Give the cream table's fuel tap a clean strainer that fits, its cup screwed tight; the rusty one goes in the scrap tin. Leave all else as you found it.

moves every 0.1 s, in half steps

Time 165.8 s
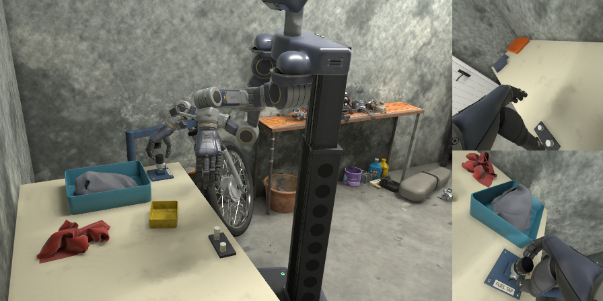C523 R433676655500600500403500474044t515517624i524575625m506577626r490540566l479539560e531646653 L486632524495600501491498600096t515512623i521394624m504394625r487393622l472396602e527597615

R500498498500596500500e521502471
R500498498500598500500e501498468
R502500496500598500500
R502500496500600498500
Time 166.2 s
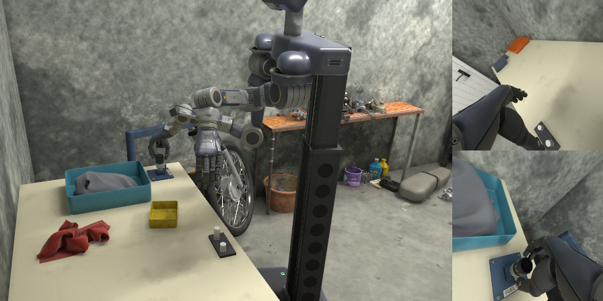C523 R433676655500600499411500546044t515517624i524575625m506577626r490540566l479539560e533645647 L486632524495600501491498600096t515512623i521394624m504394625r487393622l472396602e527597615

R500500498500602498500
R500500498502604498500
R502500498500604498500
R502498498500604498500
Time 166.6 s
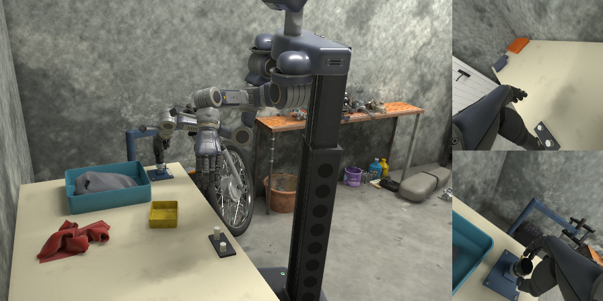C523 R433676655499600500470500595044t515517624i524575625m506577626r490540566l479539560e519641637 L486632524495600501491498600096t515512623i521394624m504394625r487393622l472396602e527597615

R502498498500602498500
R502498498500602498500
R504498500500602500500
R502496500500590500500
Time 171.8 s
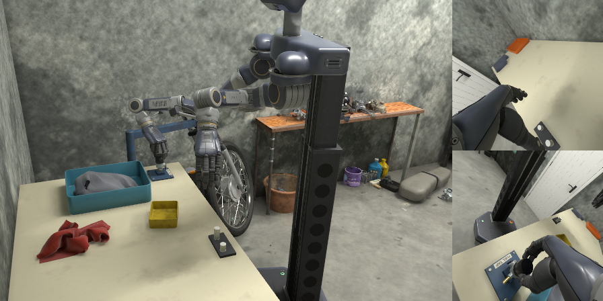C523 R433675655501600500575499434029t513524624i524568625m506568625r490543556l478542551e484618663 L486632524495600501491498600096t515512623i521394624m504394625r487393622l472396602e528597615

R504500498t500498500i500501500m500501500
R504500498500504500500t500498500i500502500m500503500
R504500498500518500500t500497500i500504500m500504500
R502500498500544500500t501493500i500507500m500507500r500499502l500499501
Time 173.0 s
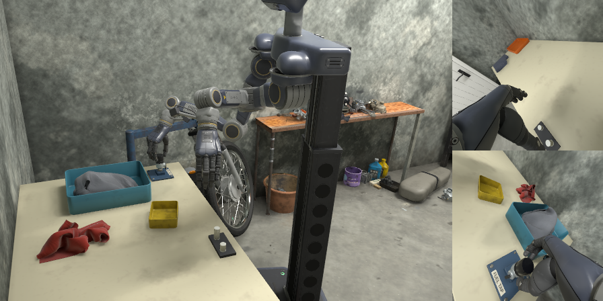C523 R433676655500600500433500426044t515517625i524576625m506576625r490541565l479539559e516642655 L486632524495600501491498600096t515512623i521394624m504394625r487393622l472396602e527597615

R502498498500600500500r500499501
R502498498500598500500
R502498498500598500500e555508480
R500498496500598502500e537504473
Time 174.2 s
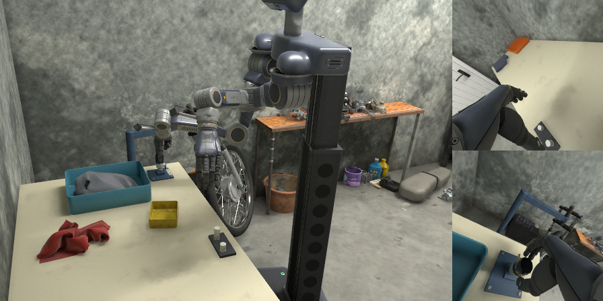C523 R433676655500600500481500598044t515517625i524576625m507576625r490540566l479539560e516638631 L486632524495600501491498600096t515512623i521394624m504394625r487393622l472396602e527597615

R502498500500602498500
R502498500500602500500
R502496498500596500500
R502496500500582500500
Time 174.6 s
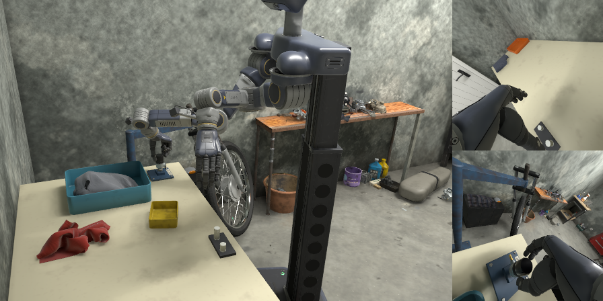C523 R433675655500600500561500579044t515517625i524576625m507576625r490540566l479539560e496624626 L486632524495600502491498600096t515512623i521394624m504394625r487393622l472396602e527597615

R502498500500558500500
R502498500500528500500
R502498500500508500500
hold
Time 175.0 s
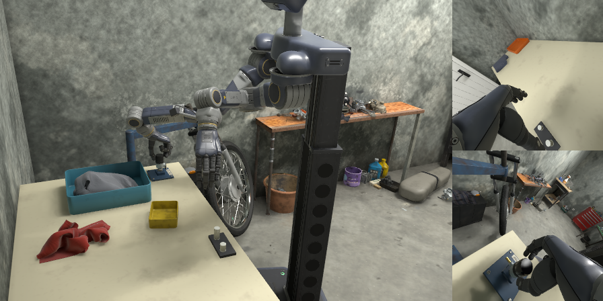C523 R433675655500600500576500565044t515517625i524576625m507576625r490540566l479539560e489618628 L486632524495600502491498600096t515512623i521394624m504394625r487393622l472396602e527597615

hold
Rt500507500i500493500m500493500
Rm500494500
Rt501510498i500495499m499496499r500500499l500500499
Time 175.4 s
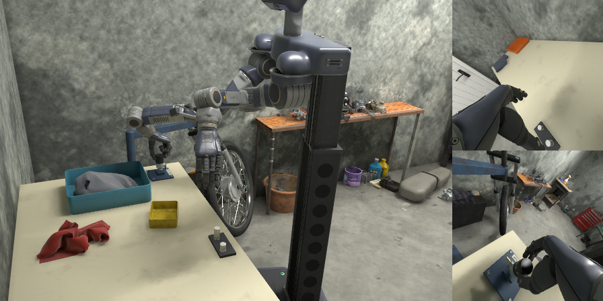C523 R433675655500600500576500565033t515522625i524570625m507570625r490540566l479539560e489618628 L486632524495600502491498600096t515512623i521394624m504394625r487393622l472396602e527597615

Rt500500499i500496500m500496500r500500501l500501500
Rt500499500i500496500m500496500
Ri500501500r500500501l500500501
Rt500508499i499498499m500498499r500500499l500499500
R502498498t502520495i499493498m500494497r500500497l500500498
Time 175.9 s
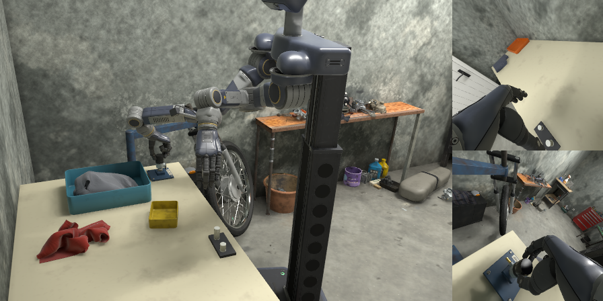C523 R433675655500600500576500565032t515522624i524569625m506568625r490540566l479539560e489618628 L486632524495600502491498600096t515512623i521394624m504394625r487393622l472396602e527597615

Rt502524493i499489497m499492496l501500497
Rt502519495i499491498m499493497r500500497
R504496500500494500500t501520495i499489498m499491498r500500497l501501497
R504492500500480500500r500500497
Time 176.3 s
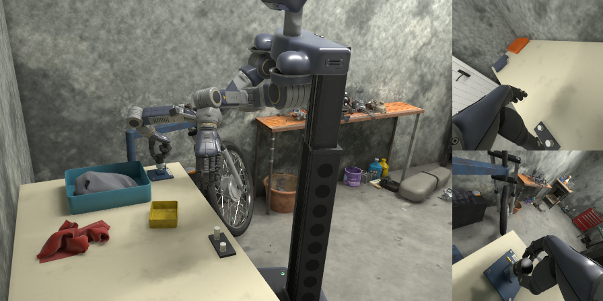C523 R433675655500600500574500567028t515524624i524568625m506567625r490540562l479540556e490618627 L486632524495600502491498600096t515512623i521394624m504394625r487393622l472396602e527597615

R504490500500462500500t502521494m500491497r500500497l500500498
R504490500500442500500t502523493i498489497m500491496r500500497l500500498
R502492500500424502500t502526491i498488496m500489495l500500498e566550490
R502492500500412502500t501528491i498486496r500501498l500501498
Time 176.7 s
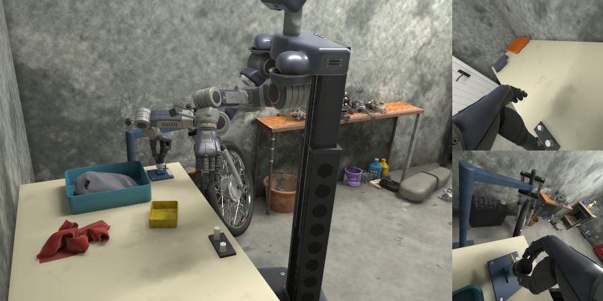C523 R433675655500600500540500592028t516524624i524567625m506566625r491540559l479540553e501627625 L486632524495600502491498600096t515512623i521394624m504394625r487393622l472396602e527597615

R504492498500404500500r499501498l500501498
R502492498500402500500
R502492500500402502500t500527491r500501499l500501499
R502492498500402502500t500525492i498486496l500501499
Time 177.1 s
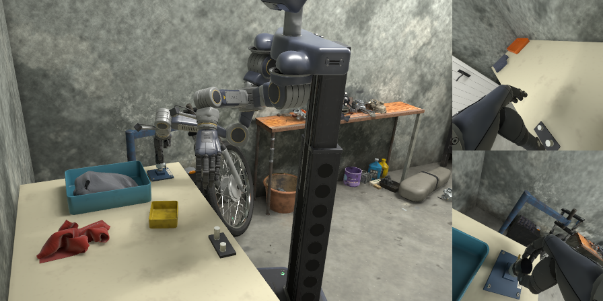C523 R433675655500600500468500595028t516525624i524568626m506567625r490541557l478541552e519640633 L486632524495600502491498600096t515512623i521394624m504394625r487393622l472396602e527597615

R504492498500402500500
R502492498500400500500t500524492i498487496m500489496r499501499
R502492498498402502500t500523493m500489496
R504492498498404502500r499501499
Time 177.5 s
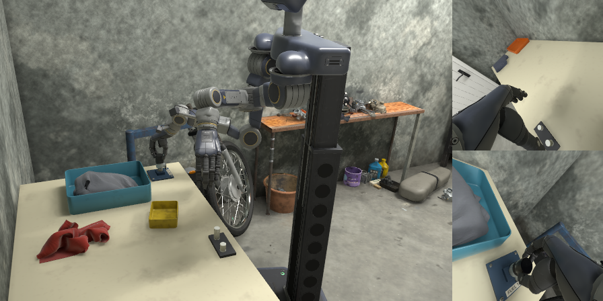C523 R433675655501600501416500554028t516525624i524568626m506567625r490542556l478542551e532645644 L486632524495600501491498600096t515512623i521394624m504394625r487393622l472396602e527597615

R504492498498406500500t500522493
R502492498498406500500r500501500e483500519
R502492498498406500500
R504492498498404500500
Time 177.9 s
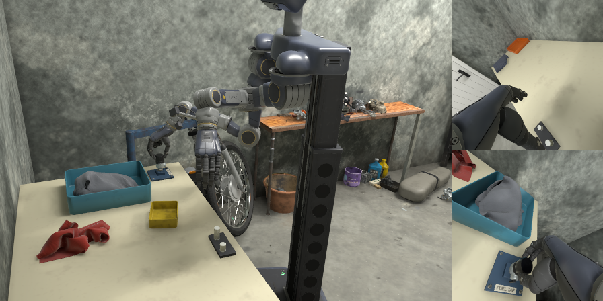C523 R433675655501600501403501476028t515526624i524569626m506568626r490543556l478542551e530645648 L486632524495600501491498600096t515512623i521394624m504394625r487393622l472396602e527597615

R504492498498402500500
R504492498496402500500
R504492498496402500500
R504492498498400498500
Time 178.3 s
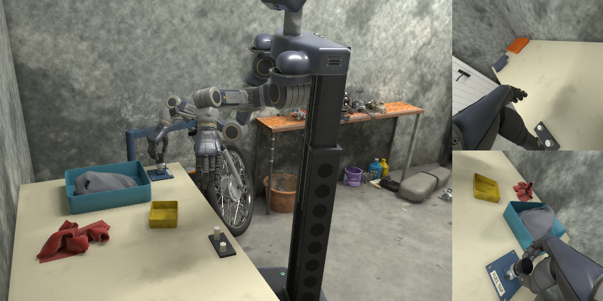C523 R433675655499600501437500422028t514526624i524568625m506568626r490543556l478542551e514641651 L486632524495600501491498600096t515512623i521394624m504394625r487393622l472396602e527597615

R504492498500400498500
R504492498500402498500
R504492498500402500500t503523492m500488495
R504492498500402500500
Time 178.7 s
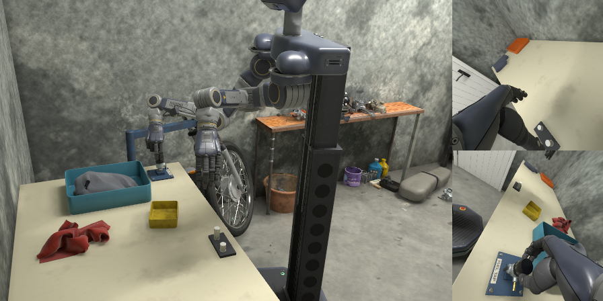C523 R433675655500600500518500402028t514525624i524567625m506567625r490543556l478542551e496631658 L486632524495600501491498600096t515512623i521394624m504394625r487393622l472396602e527597615

R504490500500406500500
R504490500500418500500t504526491i498487496
R504490500500436500500t504527491m500488495
R504490500500466500500
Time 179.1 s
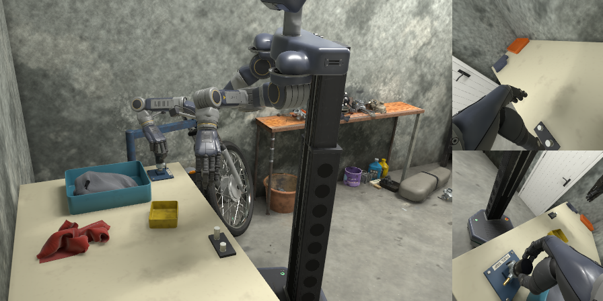C523 R433675655500600500569500427028t514524624i524567625m506567625r490543556l478542551e485620661 L486632524495600501491498600096t515512623i521394624m504394625r487393622l472396602e528597615

R504490500500490500500
hold
hold
R504496498t502519495i499490497m500491497
R504500498500504502500t501506499i500497499m500497499
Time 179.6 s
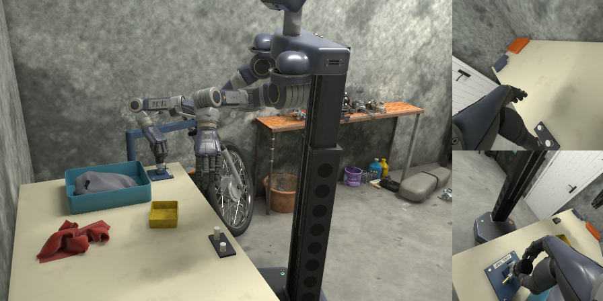C523 R433675655501600500576499435028t514524624i523567625m506567625r490543556l478542551e484618661 L486632524495600501491498600096t515512623i521394624m504394625r487393622l472396602e528597615

Rt500499500i500501500m500501500
R504498500502510500500t500498500i500503500m500503500
R502500500502532500500t500498500i500504500m500504500
R502500498500556502500t501497500i500505500m500504500
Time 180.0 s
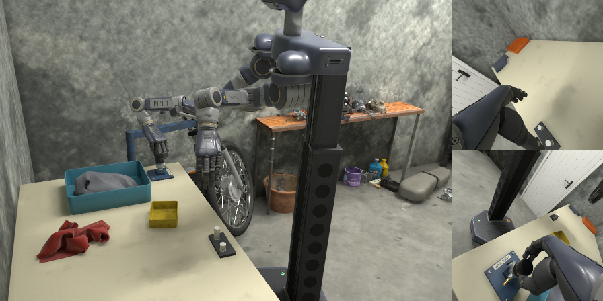C523 R433675655500600500568500426034t514521624i524570625m506570625r490543556l478542551e486620662 L486632524495600502491498600096t515512623i521394624m504394625r487393622l472396602e527597615

R502500498500580502500t501495500i500506500m500506500r500498504l500500503
R502500498500596500500t501496500r500499504l500499504
R504498498500602500500t501498500r500498507l501498506
R504498498500602500500l501498503e571552462
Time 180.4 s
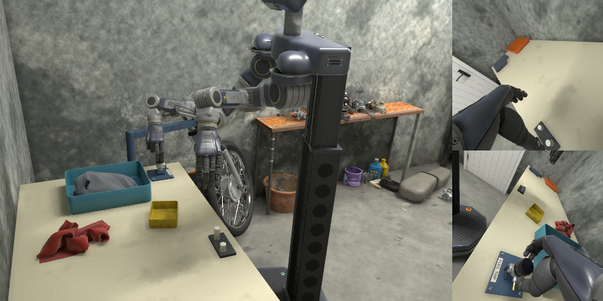C523 R433675655500600500505500400044t515517624i524576625m506576625r490541561l478541555e499632658 L486632524495600501491498600096t515512623i521394624m504394625r487393622l472396602e527597615

R502498498500602500500r500499505l500499502
R502500498500602500500r500500502l500500502
R502498498500602500500r500500502
R502498500500602500500
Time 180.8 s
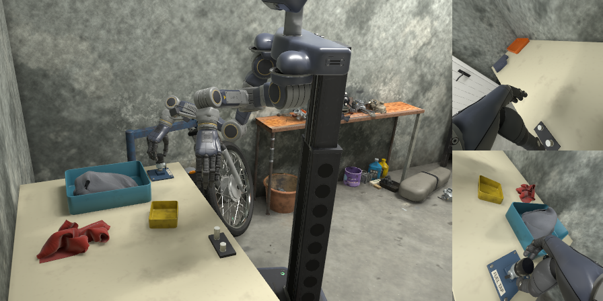C523 R433675655500600500441500420044t515517624i524576625m506576625r490540565l478540558e517642650 L486632524495600501491498600096t515512623i521394624m504394625r487393622l472396602e527597615

R502498498500600500500
R502498498500598500500l500499501
R500498498500596502500t500501500e549508484
R500498498500596502500l501499501e527502467
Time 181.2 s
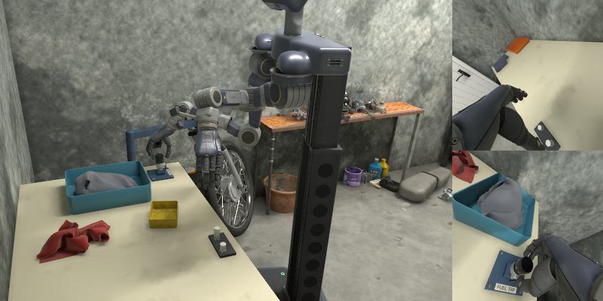C523 R433675655501600500401501483044t515517624i524576625m506576625r490540566l478539559e532645647 L486632524495600501491498600096t515512623i521394624m504394625r487393622l472396602e527597615

R502498496500598500500
R502498496500598498500e485492461
R500500498500600498500
R500500496500602500500
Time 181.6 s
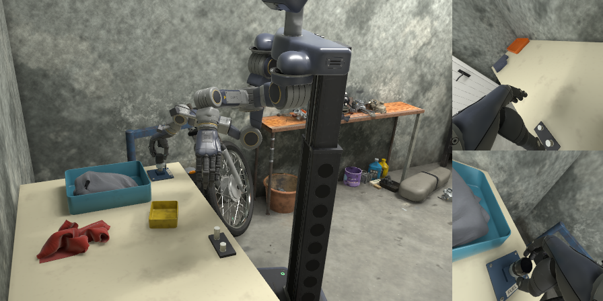C523 R433675655500600499422500562043t515518624i524576625m506576625r490540566l479539560e530644639 L486632524495600501491498600096t515512623i521394624m504394625r487393622l472396602e527597615

R502500498502604500500
R504500498500604498500
R502498498500604498500
R502498498500604498500
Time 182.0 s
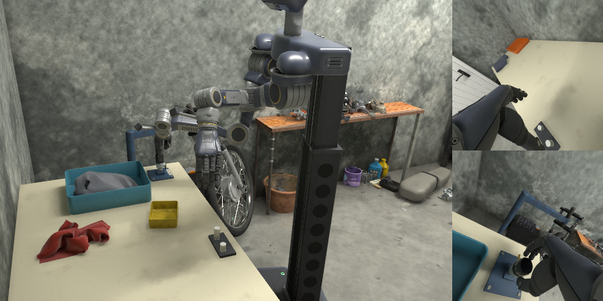C523 R433675655499600500479500598043t515518624i524576625m506576625r490540566l479539560e515636626 L486632524495600502491498600096t515512623i521394624m504394625r487393622l472396602e527597615

R502498498500602498500
R502498500500602500500
R502496500500592500500
R502496500500574500500
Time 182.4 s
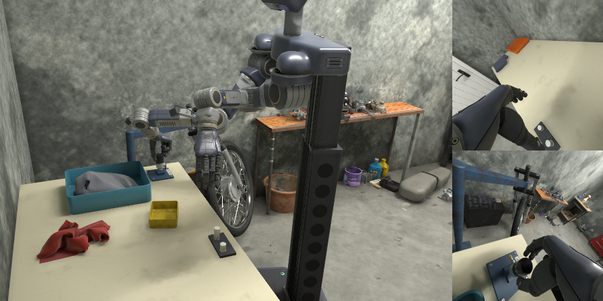C523 R433675655500600500560500580043t515518624i524576625m506576625r490540566l479539560e494621623 L486632524495600502491498600096t515512623i521394624m504394625r487393622l472396602e527597615

R502498500500546500500
R502498500500518500500
hold
hold
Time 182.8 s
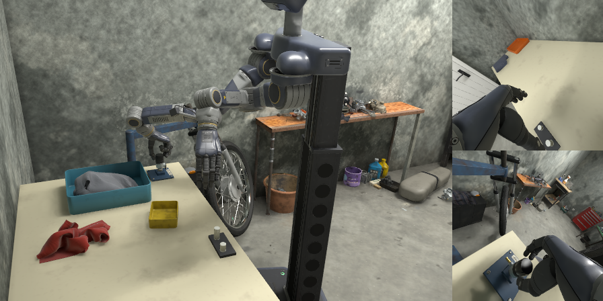C523 R433675655500600500576499565043t515518624i524576625m506576625r490540566l479539560e489616626 L486632524495600501491498600096t515512623i521394624m504394625r487393622l472396602e527597615

Rt500501500i500499500m500499500
Rt500510500i500490500m500490500
Rt500512500i500489500m500488500
Rt500504500i500499500m500499500
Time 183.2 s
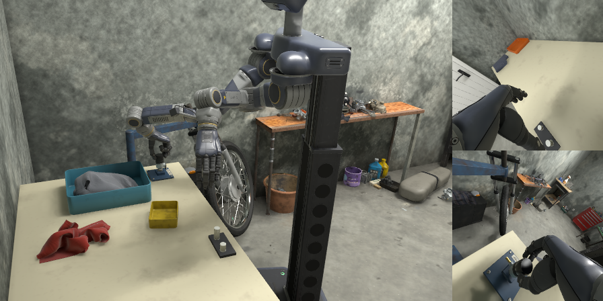C523 R433675655500600500575500566031t515523625i524569625m506568625r490540566l479539560e489616626 L486632524495600502491498600096t515512623i521394624m504394625r487393622l472396602e527597615

R504498500t501512497i499498499m500498498r500500498l500501498
Rt502522493i498492497m500493496r500500497l500500497
Rt502527491i498488497m500489496r500500497l501500497
R504494502500490500500r500500497l501500497
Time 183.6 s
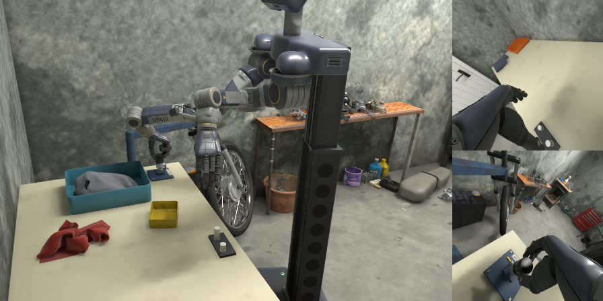C523 R432675654500600500575500566028t516526624i523569625m506568624r490540563l479539557e489616626 L486632524495600502491498600096t515512623i521394624m504394625r487393622l472396602e527597615

R506490502500474500500t502527491i499486496m500488496r500500497
R506490502500452500500r500500497l500500498
R504492502500434500500r500500497l500500498
R504492500500418502500
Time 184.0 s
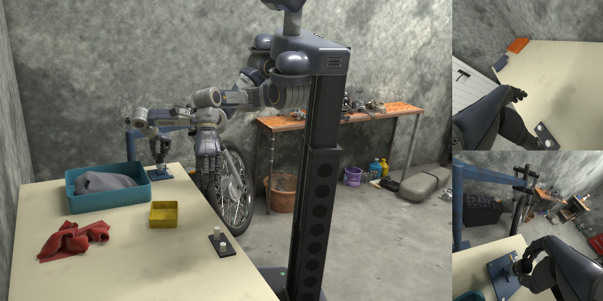C523 R433675654501600499549500587028t516525624i524568625m506567624r490540560l479539554e498624623 L486632524495600502491498600096t515512623i521394624m504394625r487393622l472396602e527597615

R504492500500406502500i498488497r500501497l500501498
R502492500502402500500
R502492500502400500500e583552533
R502492500500400502500i498487496r500501499l500501499
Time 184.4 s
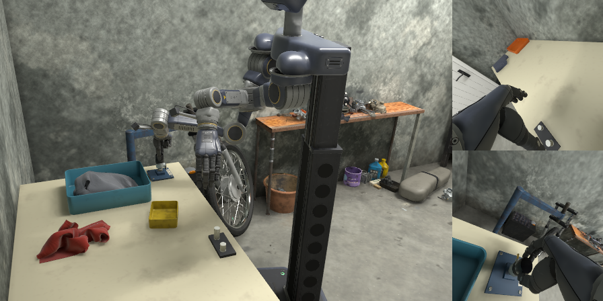C523 R433675655501600500479500598028t516526624i524569625m506568624r490541557l479540552e517637628 L486632524495600502491498600096t515512623i521394624m504394625r487393622l472396602e527597615

R502492500500400502500
R502492500500400502500
R502492500500400502500t500527490r499501499l500501499
R502492498500402502500
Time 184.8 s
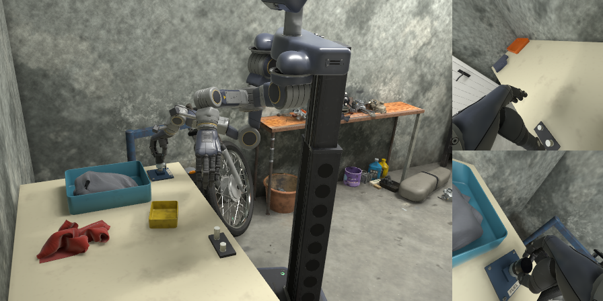C523 R433675655501600500418501557028t516526624i524569625m506568625r490542557l478541551e531644640 L486632524495600502491498600096t515512623i521394624m504394625r487393622l472396602e527597615

R502492498500404502500
R502490498500404502500e495504526
R502490498500404502500e475500521
R502492498498404502500
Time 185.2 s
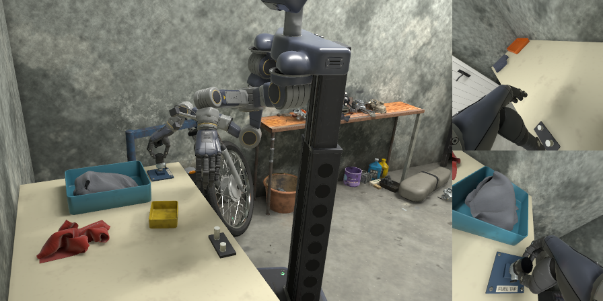C523 R433675655501600501401501488028t515527624i524570625m506569625r490542556l478542551e531645646 L486632524495600501491498600096t515512623i521394624m504394625r487393622l472396602e527597615

R502492498498402500500t501525491i498485496r500501500
R502492496500400500500
R502492496498400502500
R502490496498400500500
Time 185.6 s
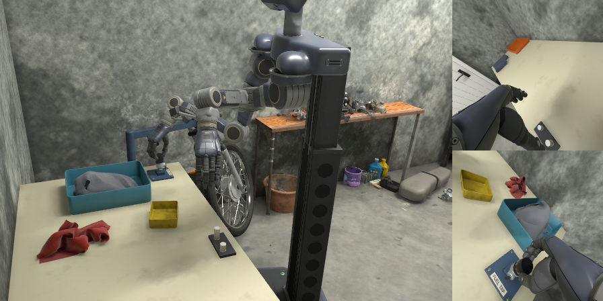C523 R433675655500600500436500423028t514526624i524569625m506569625r490543556l478542551e515641649 L486632524495600501491498600096t515512623i521394624m504394625r487393622l472396602e527597615

R504490498500400500500
R504492498500402502500
R504492496500402500500t504526491i499487496
R504490496500402500500
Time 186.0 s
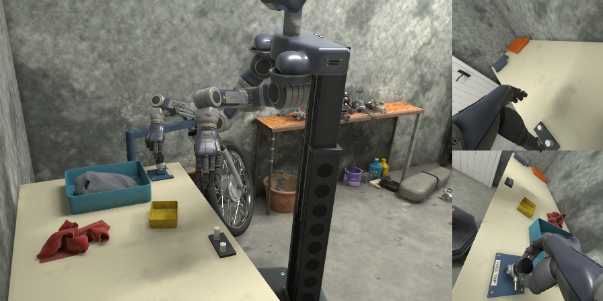C523 R433675655500600500507500400028t514526624i524568625m506568625r490543556l478542551e498632656 L486632524495600501491498600096t515512623i521394624m504394625r487393622l472396602e527597615

R504492498500402500500
R504492498500410500500
R504498498500424500500
R502500498500448502500
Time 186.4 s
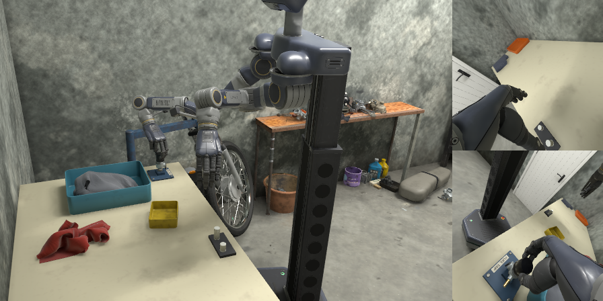C523 R433673655500600500568499427027t514526624i525568625m506568625r490543556l478542551e485620660 L486632524495600502491498600096t515512623i521394624m504394625r487393622l472396602e527597615

R502500498500476502500
R504498498
hold
Rt505527491
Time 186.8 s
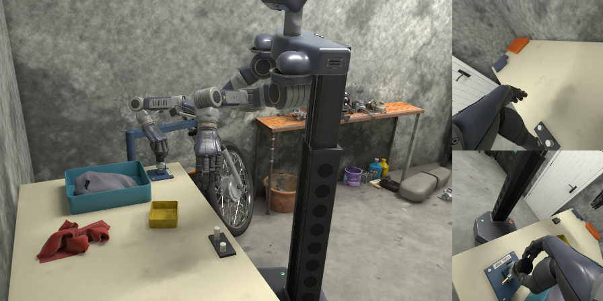C523 R433674655500600499576500434027t514526624i525568625m506568625r490543556l478542551e484619660 L486632524495600501491498600096t515512623i521394624m504394625r487393622l472396602e527597615

hold
hold
hold
R502498496
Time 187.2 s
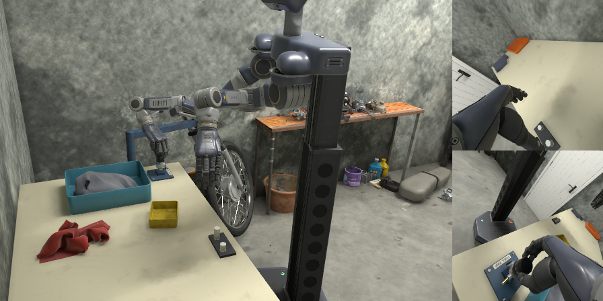C523 R433674655500600499575500434028t516526624i525569625m506568625r490543556l478542551e484619660 L486632524495600501491498600096t515512623i521394624m504394625r487393622l472396602e527597615

hold
R502498498
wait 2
Li499500500m500507500r500502500
Li497500500m500533494r500520501l501508504
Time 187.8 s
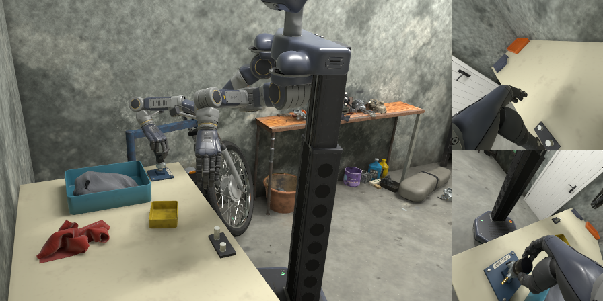C523 R433674655500600499575500434028t516526624i525569625m506568625r490543556l478542551e484619660 L486632524495600501491498600096t515512623i521394624m504394625r487393622l472396602e527597615

Li495500500m501555473r501551487l503537506
Li495500500m502550457r502562457l507561486
Lm502527461r502541448l506553460
Lr502514463l504526456
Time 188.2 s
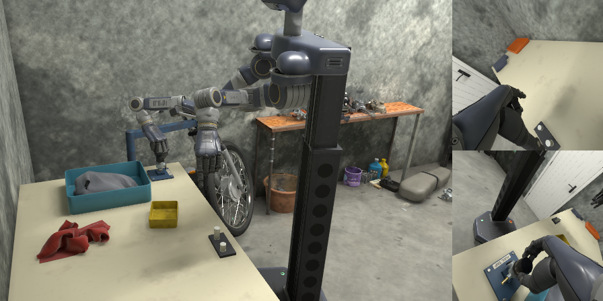C523 R433674655500600499575500434028t516526624i525569625m506568625r490543556l478542551e484619660 L486632524495600501491498600073t515512623i516395624m505453591r489456593l477449599e527597615

Lm500502493r501501487l500503474
Lm500500495l500500492
Lr500500496l501499495
hold
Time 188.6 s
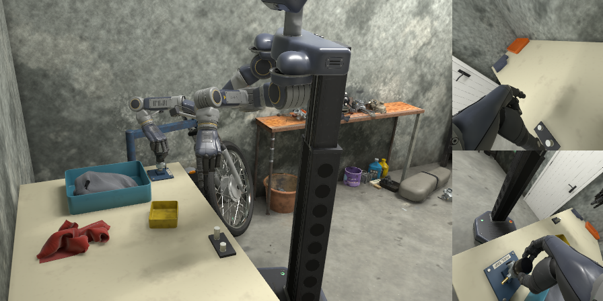C523 R433674655500600499575500434028t516526624i525569625m506568625r490543556l478542551e484619660 L486632524495600501491498600072t515512623i515395624m506456575r490460569l479462562e527597615

Lr500500498l500499497
Lr500500499l500500499
hold
hold
R500482500e499494524 L498502514500506502500t500492502i500514502
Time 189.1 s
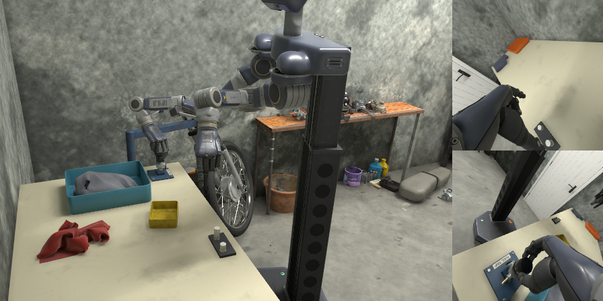C523 R433673654500600499575500434028t516526624i525569625m506568625r490543556l478542551e484619660 L486632525495600502491498600072t515512623i515395624m506456575r490460566l479461559e527597615

R500468500e500490550 L491506528500510504500t500488502i500517502
R504464500e502486558 L489506536500512506500t500488501i500515501
R506460508500502502500e504482564 L480510551500518508500t500489500i500511500
R507456518502502504500e508480570 L472516573500526510500t500491500i500511500
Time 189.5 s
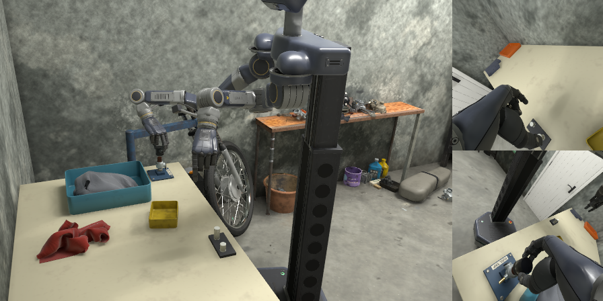C523 R433666655499600500575501434027t516526624i525569625m506568625r490543556l478542551e485617673 L482633533491600502501498600049t515498625i515414626m506456575r490460566l479461559e537599618

R513468534504500512500e524496565 L467520587502530512500t500490500i500511500
R518484547505502524500e546520558 L465520591502530514500t500490500i500506500
R520496553507502530500e560526558 L465518589502532514500t500491500i500505500
R518500557509502532500t503526491i497486496e562520558 L465518587504532512500t500491500i500504500
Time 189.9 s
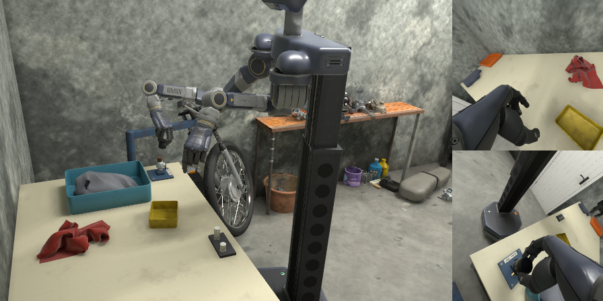C523 R435662667480598506572519433027t516526624i525569625m506568625r490543556l478542551e495619687 L473638556481598506528499596030t515485625i515425626m506456575r490460566l479461559e556602618

R518502557511500530500e562520550 L463520587506532512500t500498499i500507499m500500499
R518502557511498530500 L463520589506532512500i500501500
R516502555511498530500 L463520589506532512500t500497499i500503499
R516500553511500528500 L463520587508532512500t500486498i501511498m500500498r500499498l500500498e520512491
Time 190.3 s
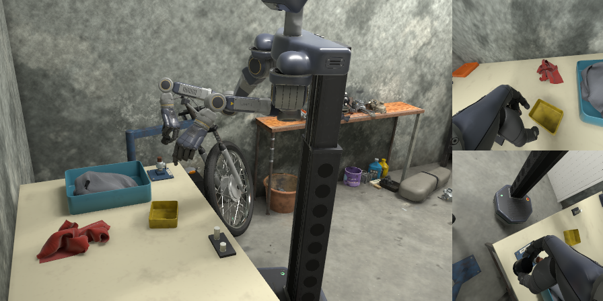C523 R438662680457589513566541436028t516526624i524569625m506568625r490543556l478542551e509625695 L464643576475596516551499586024t515481624i515429625m506456574r490460566l479461559e565605615

R513500542509500522500 L463522585508530512500t500497500i500499500m500500501r500499500l500500501e512510492
R509500530505498516500 L463522587508530512500t500501501r500500501l500500501
R505500516504498510500 L463524585510532510500l500500501
L463526585510532510500
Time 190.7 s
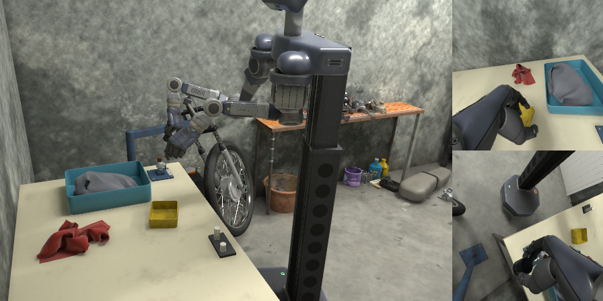C523 R439663687448584516561550439028t516526624i524569625m506568625r490543556l478542551e518629696 L455648597473592528570499571023t515479624i515427625m506456575r490460566l479461560e566609613

R502498498 L463528585510532510500
L463528583512532510500
L463528583512532508500e472518493
L463530585512532508500e466516493
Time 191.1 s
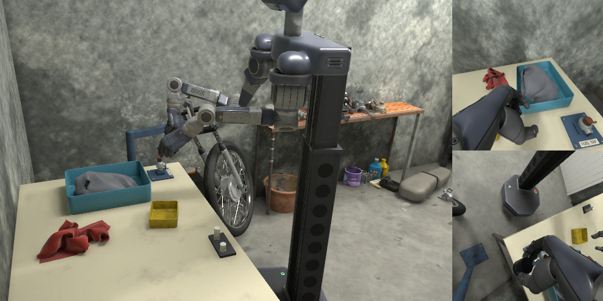C523 R439662686448584516561550439028t516526624i524569625m506568625r490543556l478542551e518629696 L447655617476588541585499552023t515480625i515427625m506456575r490460566l479461560e562613611

L461532583512532508500
L461534583512532506500
L463532579512530506500
L463530575512528506500
